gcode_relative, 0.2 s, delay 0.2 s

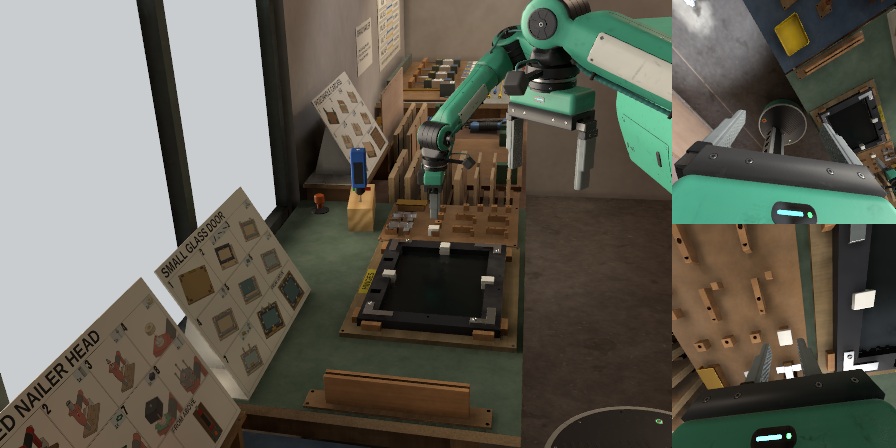R 517 -379 68, 0 0 -100, 25 97 0, 38. L 463 420 466, -1 0 -100, 56 -83 0, 110. Base. Camera 746 1369 821, 2 -91 -41, -100 0 -6

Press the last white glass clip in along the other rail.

T1 G91 G1 X0.2 Y-0.3 Z-12.9
